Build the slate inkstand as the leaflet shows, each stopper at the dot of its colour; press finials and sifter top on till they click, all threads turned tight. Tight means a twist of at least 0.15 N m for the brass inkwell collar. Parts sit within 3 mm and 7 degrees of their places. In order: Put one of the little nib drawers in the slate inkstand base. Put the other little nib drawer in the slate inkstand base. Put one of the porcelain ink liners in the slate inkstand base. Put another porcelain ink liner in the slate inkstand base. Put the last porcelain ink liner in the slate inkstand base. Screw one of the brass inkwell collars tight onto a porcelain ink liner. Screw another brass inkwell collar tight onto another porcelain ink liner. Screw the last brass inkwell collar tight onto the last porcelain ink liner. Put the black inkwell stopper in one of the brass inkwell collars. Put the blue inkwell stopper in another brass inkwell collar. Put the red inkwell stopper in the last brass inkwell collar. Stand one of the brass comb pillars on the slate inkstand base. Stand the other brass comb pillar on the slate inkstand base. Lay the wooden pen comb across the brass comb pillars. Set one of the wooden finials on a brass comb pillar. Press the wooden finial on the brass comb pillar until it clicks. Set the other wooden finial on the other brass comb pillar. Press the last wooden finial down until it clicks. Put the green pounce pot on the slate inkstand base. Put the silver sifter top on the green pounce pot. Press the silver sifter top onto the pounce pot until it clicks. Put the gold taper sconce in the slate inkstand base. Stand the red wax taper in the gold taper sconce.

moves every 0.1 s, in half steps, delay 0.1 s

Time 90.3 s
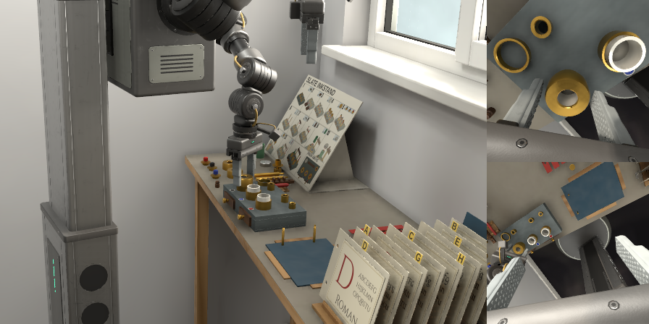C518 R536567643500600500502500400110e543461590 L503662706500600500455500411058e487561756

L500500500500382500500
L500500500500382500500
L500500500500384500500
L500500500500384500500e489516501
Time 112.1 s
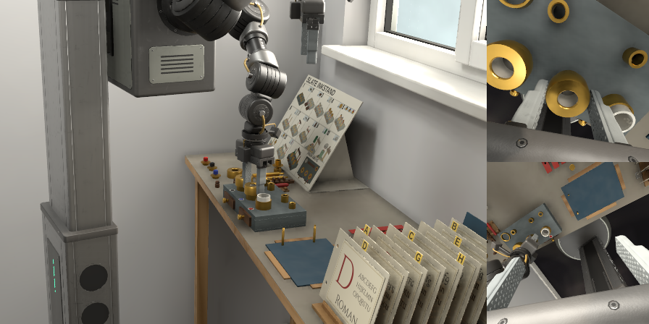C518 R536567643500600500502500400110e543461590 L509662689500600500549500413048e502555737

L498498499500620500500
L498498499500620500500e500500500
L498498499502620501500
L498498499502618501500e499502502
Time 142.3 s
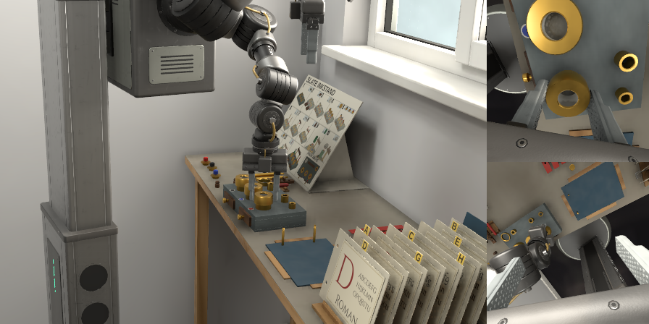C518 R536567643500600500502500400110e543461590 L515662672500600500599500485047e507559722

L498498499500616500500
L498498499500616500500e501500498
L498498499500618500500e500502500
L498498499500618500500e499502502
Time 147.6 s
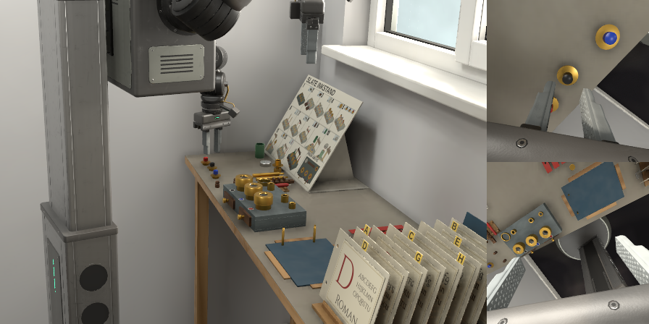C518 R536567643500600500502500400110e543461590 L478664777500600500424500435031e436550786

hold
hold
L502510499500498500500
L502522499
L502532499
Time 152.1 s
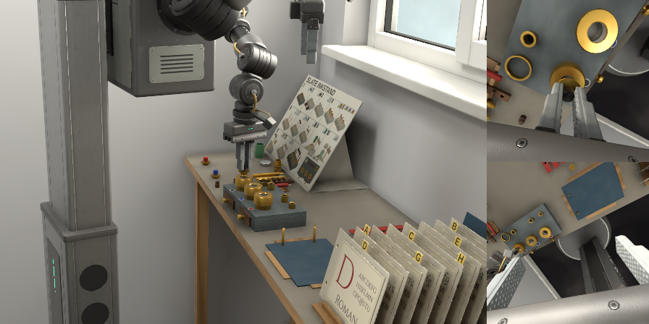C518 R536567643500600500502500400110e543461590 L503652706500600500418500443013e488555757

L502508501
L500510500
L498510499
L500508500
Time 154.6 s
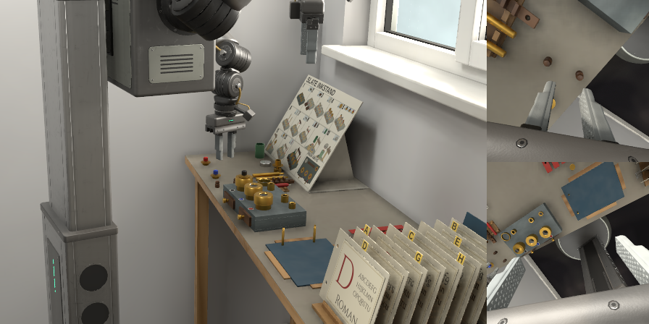C518 R536567643500600500502500400110e543461590 L488657743500600500423500437030e455551781

L474526565500496500500e456498514
L487526538
L495520517
hold
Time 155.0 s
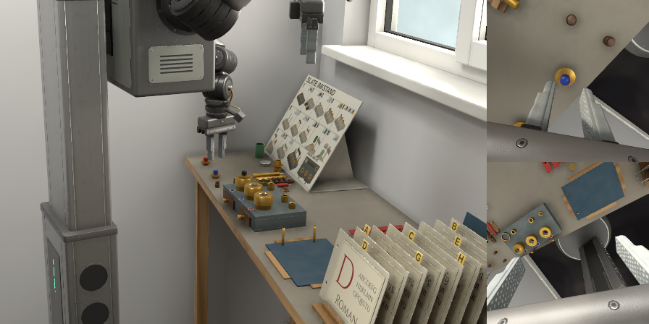C518 R536566644500600500502500400110e543461590 L482662758500600500425500434030e444552784

hold
hold
L500500500
L500506500
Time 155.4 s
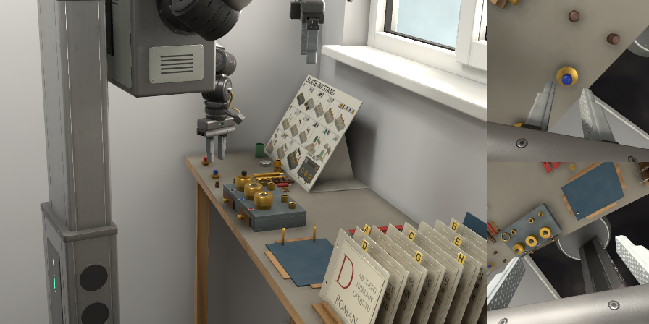C518 R536567643500600500502500400110e543461590 L482664758500600500425500434030e444552784

L500516500
L500526500
L500534500
L500534500
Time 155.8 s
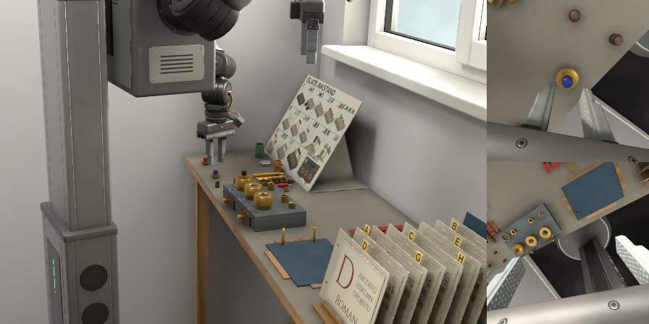C518 R536567643500600500502500400110e543461590 L482667758500600500425500434030e445554783

L501530498
L500522500
L500516500
L500508500
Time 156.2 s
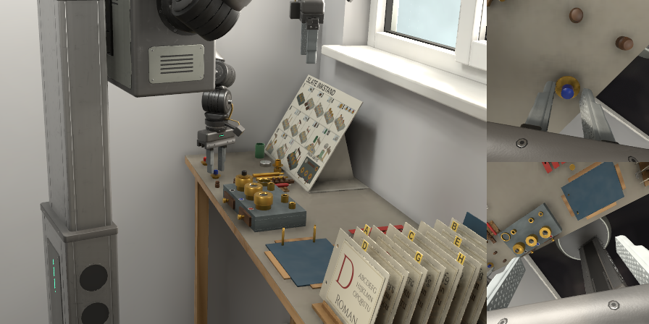C518 R536567643500600500502500400110e543461590 L482673758500600500425500434030e446558782

hold
hold
L500500500500500500477
hold
hold
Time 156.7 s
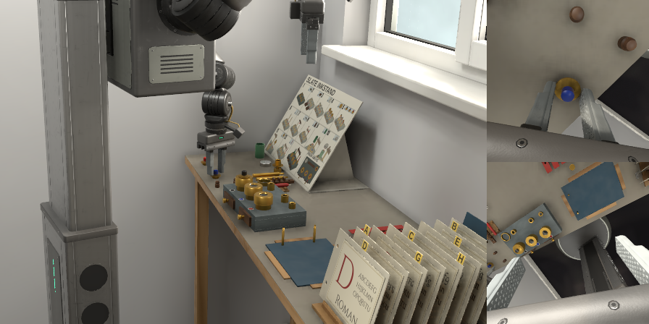C518 R536567643500600500502500400110e543461590 L482674758500600500425500434030e446559782

hold
hold
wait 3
L501482496
L503464490
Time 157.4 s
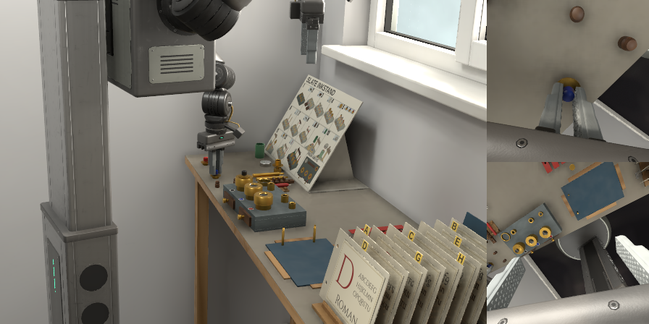C518 R536567643500600500502500400110e543461590 L482674758500600500425500434013e446559782

L512446468
L521440442500502500500
L533438416500504500500
L538440401500506500500e579480473
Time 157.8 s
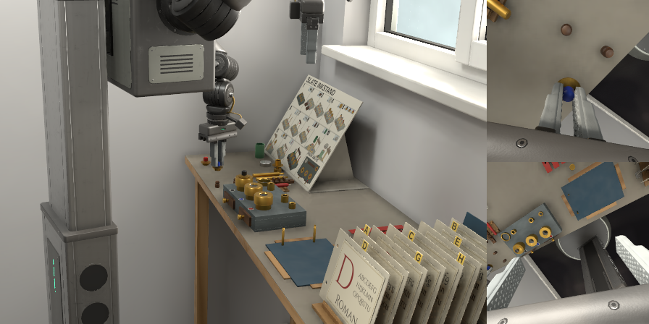C518 R536566644500600500502500400110e543461590 L484665752500600500424500435013e448554782

L542444394500506500500
L542450392499506502500
L541456389499506502500
L542462387500506500500
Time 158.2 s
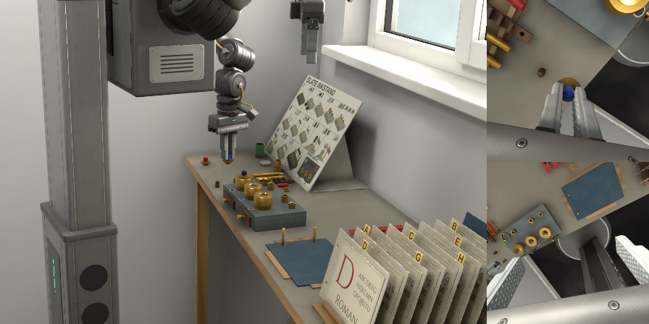C518 R536567643500600500502500400110e543461590 L492653731500600500422500438013e465551776

L542468385500506500500
L543472383e603488412
L544482388500504500500
L539494397500504500500
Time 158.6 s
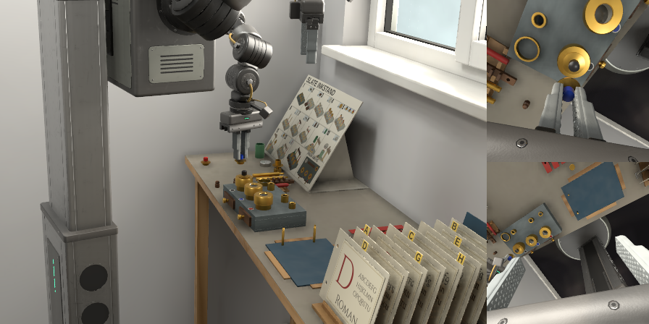C518 R536567643500600500502500400110e543461590 L501646708500600500419500441013e487550760

L529514415
L522530440500502500500
L513536470
L505532489
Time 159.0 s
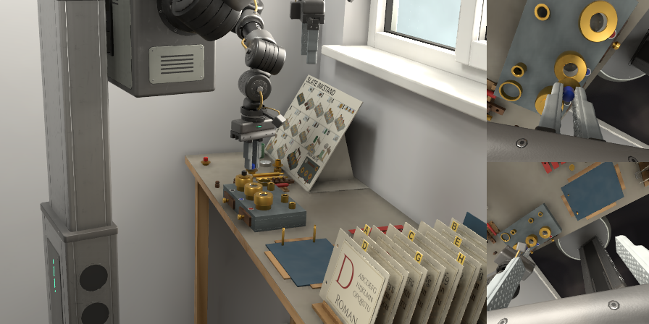C518 R536567643500600501502501400110e543461590 L508648690500600500418500442013e499553744

L500518500
hold
hold
L500500500
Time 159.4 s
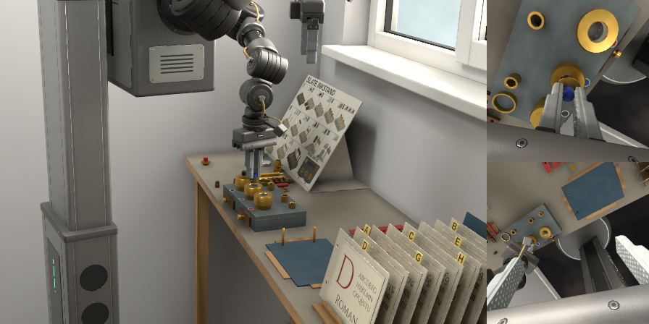C518 R536567643500600500502500400110e543461590 L509652689500600500418500443013e499556742

hold
L500502500
L500506500
L500508500
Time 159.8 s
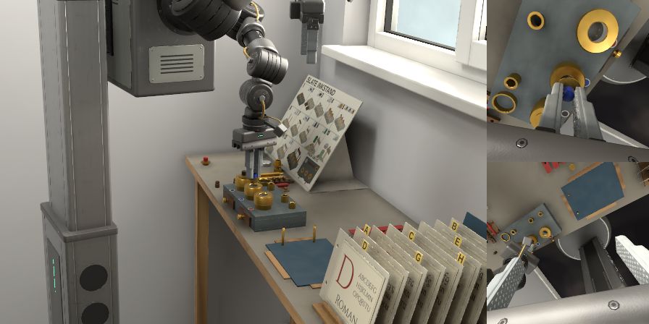C518 R536567643500600500502500400110e543461590 L509653689500600500418500443013e499557742

L500510500
L500510500
L500510500
L500510500
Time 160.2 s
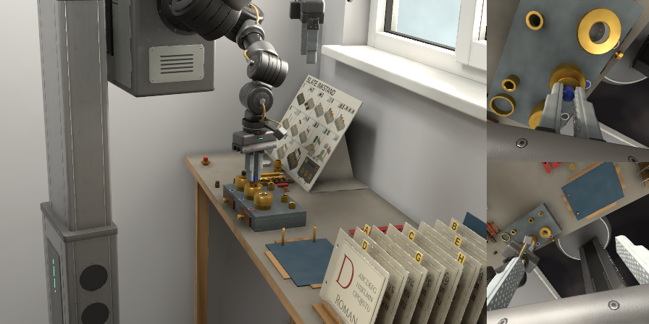C518 R536567643500600500502500400110e543461590 L509655689500600500418500443013e499558742

L500512500
hold
hold
hold
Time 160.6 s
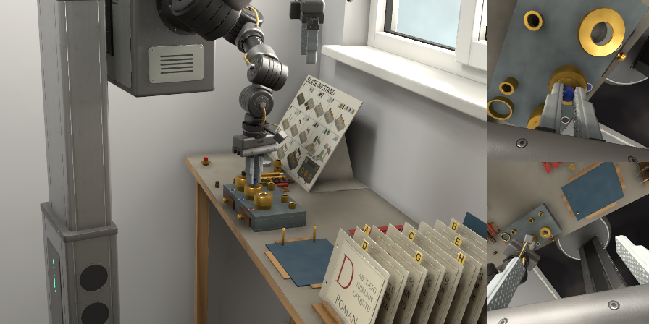C518 R536567643500600500502500400110e543461590 L509657689500600500418500443013e498559742

L498502499500502500511
hold
hold
L500500500
L500490500
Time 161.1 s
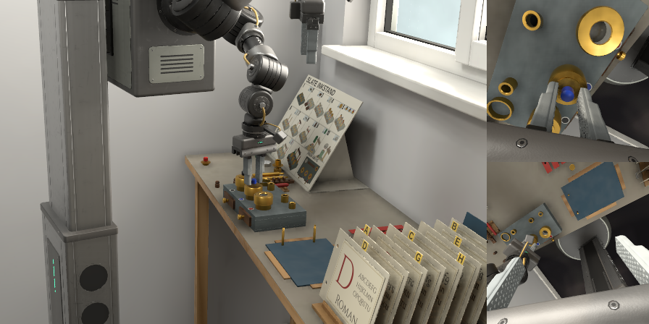C518 R536567643500600500502500400110e543461590 L509657689500600500418500443024e498560742

L500474500
L497464512500498500500
L488466534499494502500
L480474561501492504507
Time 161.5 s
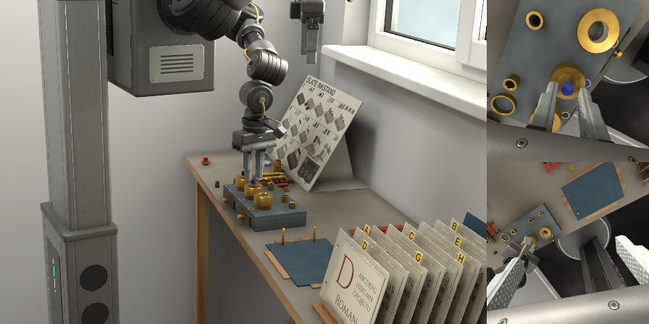C518 R536567643500600500502500400110e543461590 L508653689500600500418500443024e498557743

L471484585503488505500
L463492604502486507500
L459498611504482507500
L459502611503480509500e433480570
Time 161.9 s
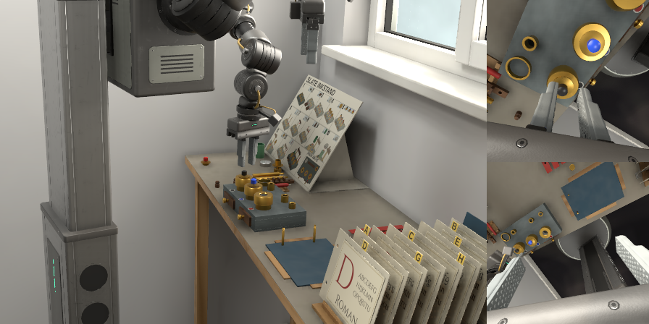C518 R536567643500600501502501400110e543461590 L503649705497600501423498437024e490552756

L461506611505478510500
L463506610505478510500
L459508611507478511500
L461510611508478509500
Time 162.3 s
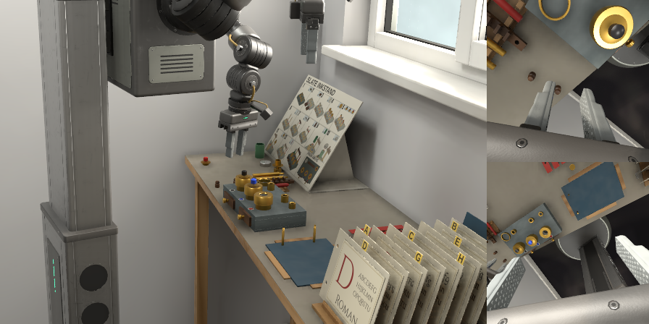C518 R536567643500600501502501400110e543461590 L495650728490599503433495426031e475549770

L459512609508476509500
L459514609508476509500
L459514609508478509500e451494525
L461516610508480509500e458490521
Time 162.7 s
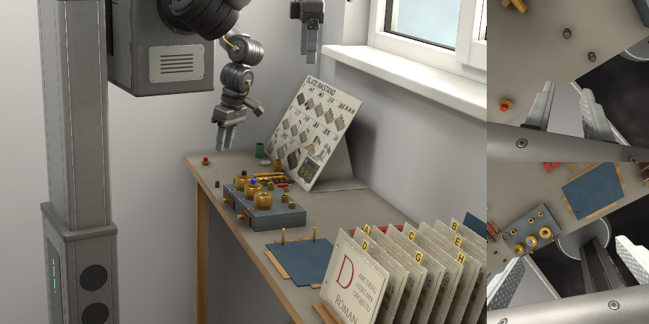C518 R536567643500600500502500400110e543461590 L486652751482598506447495415031e462547778

L463516612508480509500e464496516
L464518608508480507500
L463520604509484505500
L466522592507488504500
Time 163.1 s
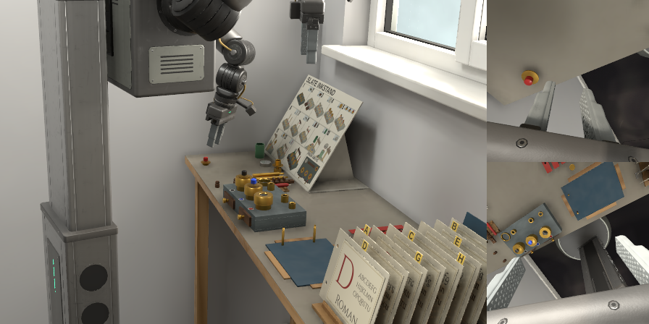C518 R536567643500600501502501400110e543461590 L478656773476597508460497408031e453547782

L473522578505490504500e476524503
L480522553503494503500
L489524530
L497518512502500501500
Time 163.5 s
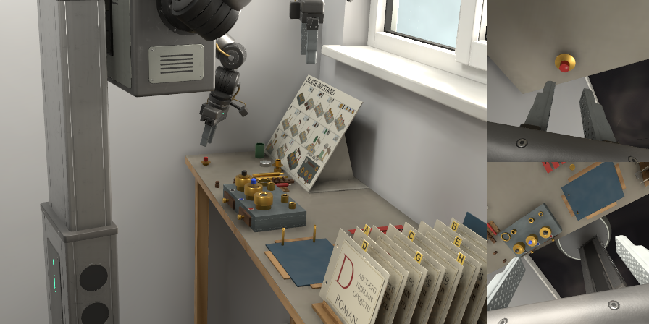C518 R536566643500600500502500400110e543461590 L472660790472596509467499406031e449551783

L499510502
hold
hold
hold
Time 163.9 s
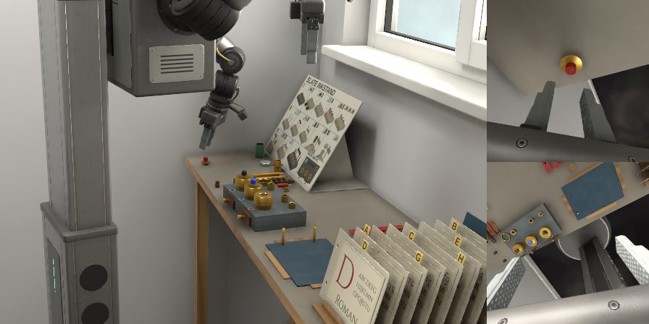C518 R536567643500600500502500400110e543461590 L472663791472595509467500406031e449552782

L502510501
L502520499500498500500
L501532498
L501536498
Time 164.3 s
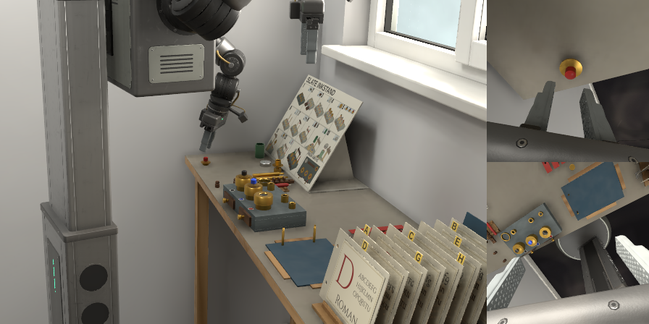C518 R536567643500600500502500400110e543461590 L472666791472595509468500405031e450554782

L500534500
L498528499
L500518500
L501510498
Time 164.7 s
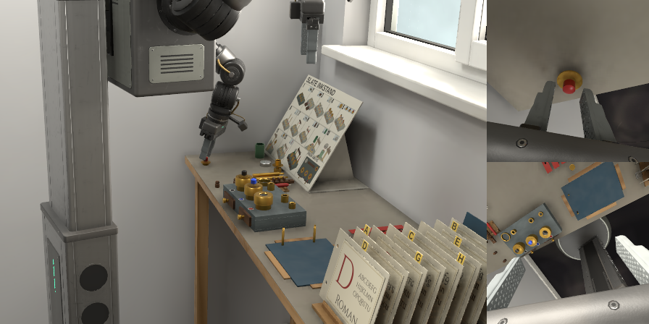C518 R536567643500600500502500400110e543461590 L472672791472595509468500405031e452559780

L501504498
hold
hold
L500500500500500500476
hold
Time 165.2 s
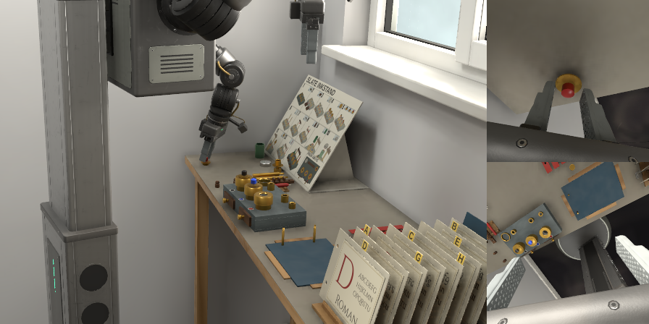C518 R536567643500600500502500400110e543461590 L472673791472595509468500405031e453560779

hold
L500500500
hold
hold
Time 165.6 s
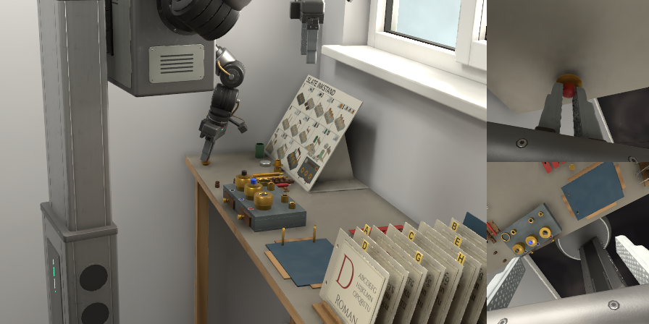C518 R536567643500600500502500400110e543461590 L472673791472595509468500405013e453560779

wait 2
L501482498
L503462490501498498500
L512446468501494498500
L520442439500492500500
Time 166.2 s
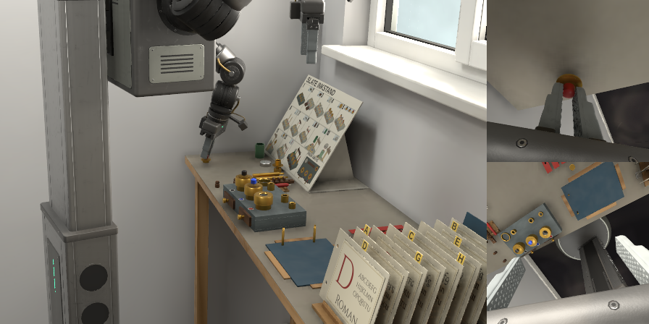C518 R536567643500600500502500400110e543461590 L472670790472596509468500405013e451557780

L530444413500488500500
L536450398500486500500
L537456388498484499500
L540462387498482499500e551482482
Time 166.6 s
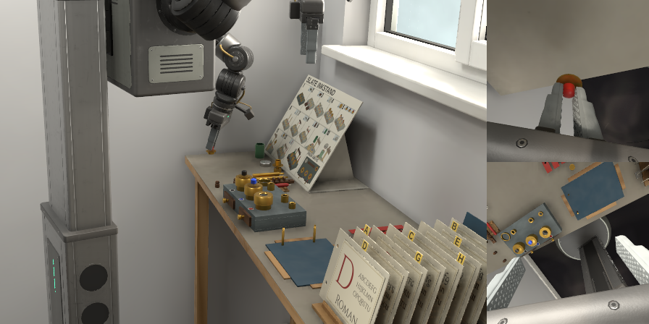C518 R536567643500600500502500400110e543461590 L478659774473596508476501403013e453552781

L538466386498480499500e566480474
L538470386500480500500e577474466
L538472386500480500500e576482460
L540474385498478501500e571494456
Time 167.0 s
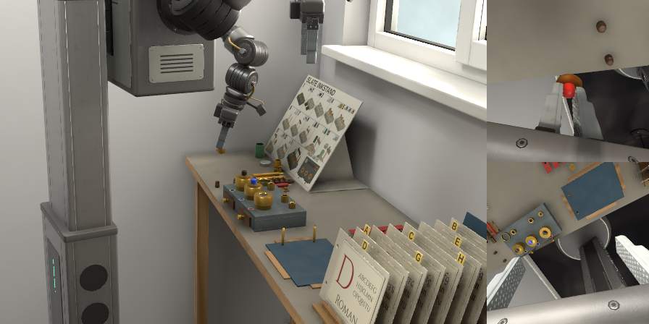C518 R536567643500600500502500400110e543461590 L486651752473596504489501401013e466548776

L540476385498478501500e568494453
L538480384498478499500e575488445
L540480385500478500500e572492440
L539484382500478500500e567502436
